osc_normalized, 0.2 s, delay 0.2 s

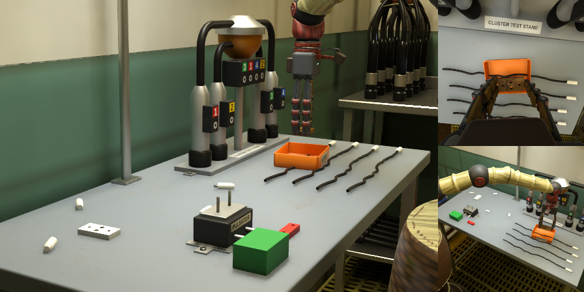R 594 -586 974, -1 1 -100, 18 -98 -1, 63. Base. Camera -12 839 1259, 50 -84 -22, -86 -51 1

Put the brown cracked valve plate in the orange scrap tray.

[-0.003, -0.002, 0.000, 0.000, 0.000, 0.000, 0.17, 0.000, 0.000, 0.000]
